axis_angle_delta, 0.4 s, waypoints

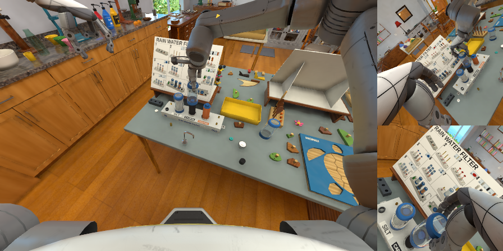R 688 -22 239, -1 -2 -100, 100 0 -1, 51, tips 13 15 134, 26 82 136, 7 82 135, -11 47 60. L 585 301 431, 0 0 -100, -71 70 0, 62, tips 12 -12 134, 26 -90 135, 6 -90 135, -11 -43 71. Base. Head 0 50. Camera 133 2 593, 64 0 -77, 0 -100 0

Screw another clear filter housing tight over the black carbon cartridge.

right position: 0.0 -0.1 -6.0; rotation: -0.14 -0.73 -0.67 0.1; gripper: 3.6; thumb: -0.1 1.7 -0.2; index: -0.1 -0.8 -0.2; middle: 0.0 -0.8 -0.2; ring: 0.0 -0.1 0.0
left position: 0.0 0.0 0.0; gripper: 6.2; thumb: 0.0 0.0 0.0; index: 0.0 0.0 0.0; middle: 0.0 0.0 0.0; ring: 0.0 0.0 0.0
base: 0.0 0.0 0.0
